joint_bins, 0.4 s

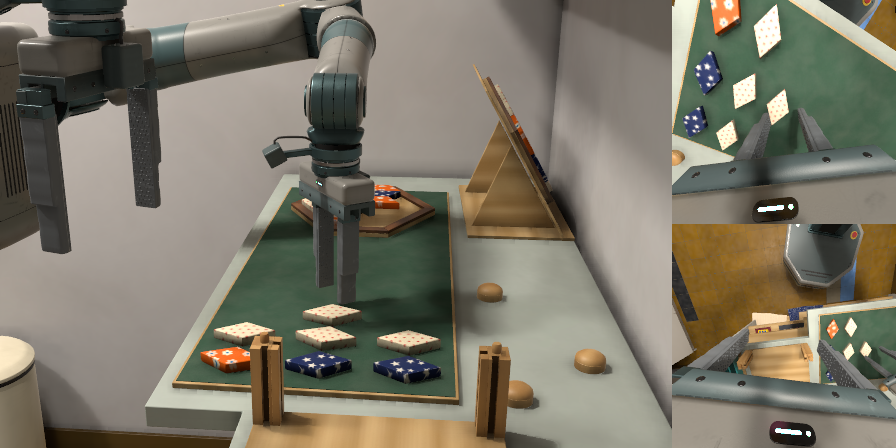R joints 120 46 -92 118 -62 98 -107, 475 -218 263, 0 0 -100, 0 100 0, 128. L joints 103 36 -107 111 -83 78 -57, 558 158 54, -1 1 -100, -77 64 1, 52. Torso joints 589. Base. Camera 940 -812 500, -35 88 -32, 93 37 0

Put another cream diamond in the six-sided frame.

128 128 128 128 128 128 128 255 127 125 129 126 128 128 132 103 128 128 128 128
